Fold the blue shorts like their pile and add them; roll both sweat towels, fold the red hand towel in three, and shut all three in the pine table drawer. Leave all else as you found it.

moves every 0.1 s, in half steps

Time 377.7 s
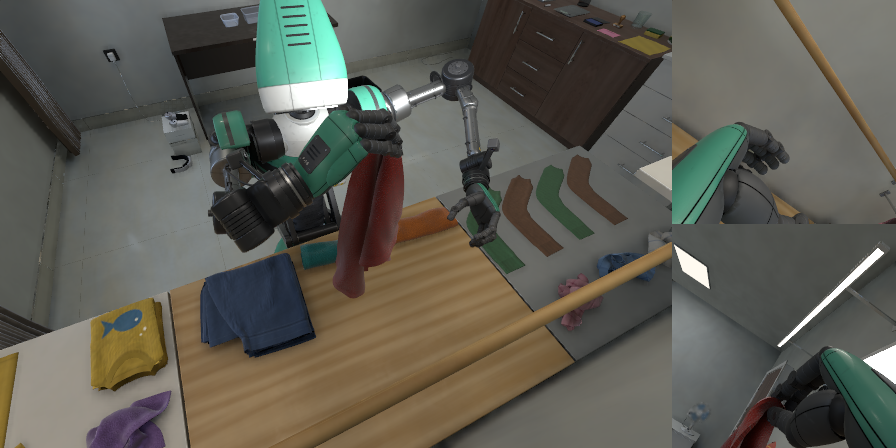C553 R517570340581534548529406517000t519540624i523558628m504554626r488547621l472549610e446637360 L574644356423504436436490576054t515487624i521420625m504418626r488417622l473420609e598630488

L456462498493506498500t500497500i500505500m500505500r500505500l499501500
L456462498493508498500t500501500i500500501m500500499r500504500
L456462498493508498500t501493500i500504500m500501500
L456460498493506498500t500499500i500501500
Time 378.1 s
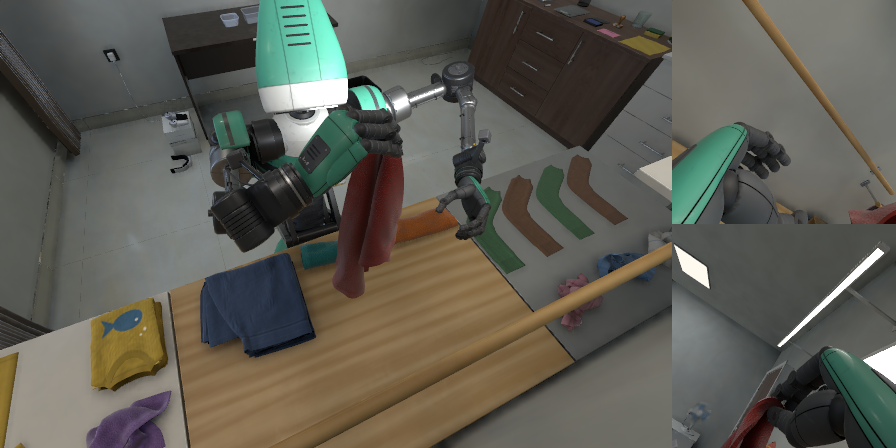C553 R517570340581534548529406517000t519540624i523558628m504554626r488547621l472549610e446637360 L565636355420502440440495580047t515484624i521423626m504421625r488422622l472420609e598630487

L459460498494506499500t500496500i500503499
L462464498494506499500t500501500i500499500
L466470498494506499500i500499500
L474478499494504499500
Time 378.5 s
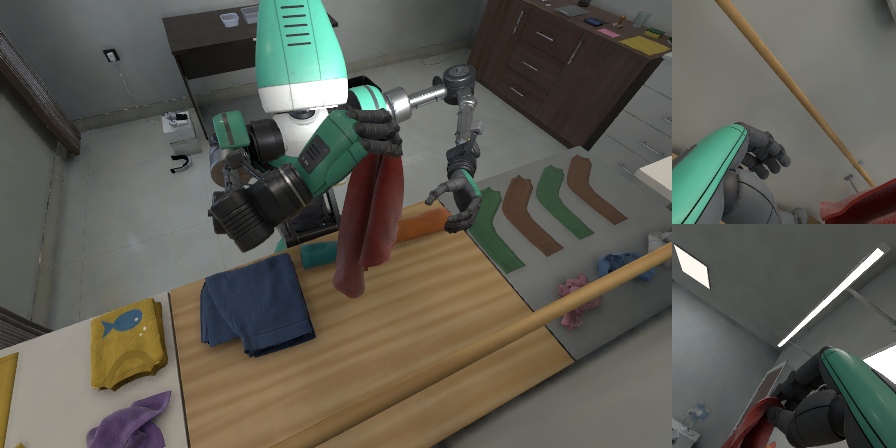C553 R517570340581534548529406517000t519540624i523558628m504554626r488547621l472549610e446637360 L557629355418501443443499582046t515484624i521423625m504422625r488422622l472420609e599631485

L483484500
L491490502
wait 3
L500500500
hold
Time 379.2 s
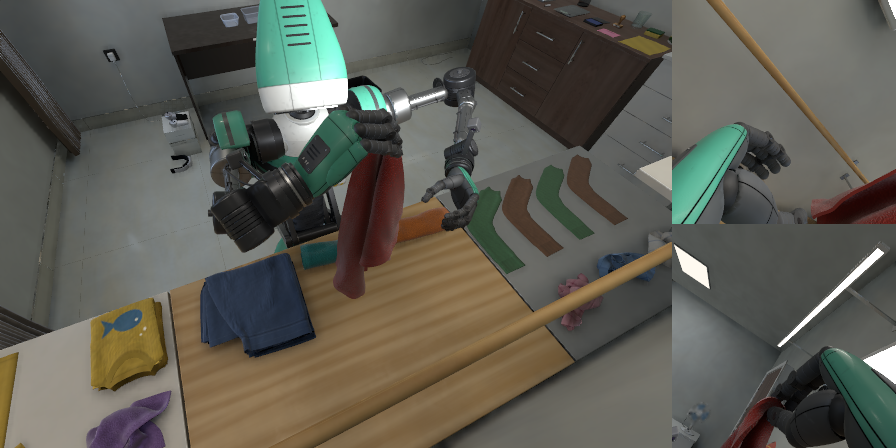C553 R517570340581534548529406517000t519540624i523558628m504554626r488547621l472549610e446637360 L555627355418500443443500582047t515484624i521423625m504422625r488422622l472420609e600633484

L492500496500502500500
L487500492
L481500487
L478500484
